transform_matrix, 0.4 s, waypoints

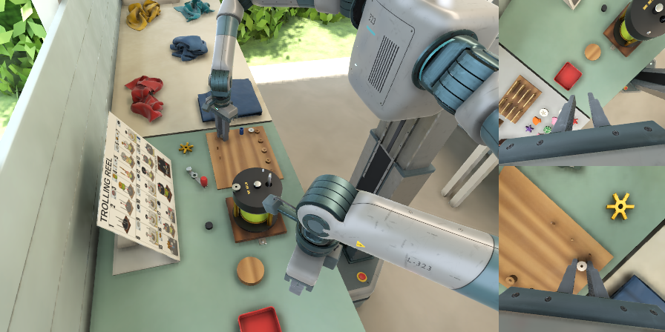R 489 -291 16, 0 0 -100, 55 -84 0, 23. L 452 431 265, 0 0 -100, -63 -77 0, 31. Base. Camera 626 639 874, -18 -65 -74, -97 23 3
right matrix: 0.836 0.548 0.001 0.489 0.548 -0.836 0.001 -0.291 0.001 0.000 -1.000 0.016; gripper: 0.023
left matrix: 0.773 -0.634 -0.001 0.452 -0.634 -0.773 0.000 0.431 -0.001 0.001 -1.000 0.265; gripper: 0.031
base: 0.000 0.000 0.000

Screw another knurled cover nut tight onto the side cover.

right matrix: 0.735 0.678 0.000 0.488 0.678 -0.735 0.000 -0.279 0.000 0.000 -1.000 0.049; gripper: 0.000
left matrix: 0.773 -0.634 -0.002 0.453 -0.634 -0.773 0.002 0.431 -0.003 0.000 -1.000 0.265
